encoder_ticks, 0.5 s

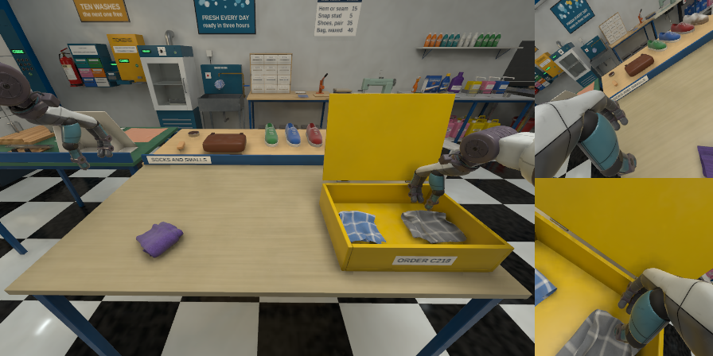R joints 135 68 -111 84 87 -56 18, 803 -540 84, -17 -1 -98, 98 1 -17, 30, tips 21 32 153, 33 83 155, 9 82 155. L joints 150 71 -110 91 -93 61 -159, 802 521 252, -1 0 -100, -100 1 1, 60, tips 21 -18 153, 34 -98 154, 9 -98 154. Torso joints 367. Base. Head 0 32. Camera 248 0 519, 85 0 -52, 0 -100 0
3583,2818,786,3007,3043,1413,2248,30,21,32,153,33,83,155,9,82,155,3750,2852,792,3079,986,2742,241,60,21,-18,153,34,-98,154,9,-98,154,367,0,0,2048,2047,2407

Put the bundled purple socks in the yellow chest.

3663,2823,789,3115,3017,1328,2349,31,21,32,153,33,83,154,9,83,155,3749,2851,792,3079,986,2741,241,60,21,-18,153,34,-99,154,9,-98,154,367,0,0,2048,2046,2406
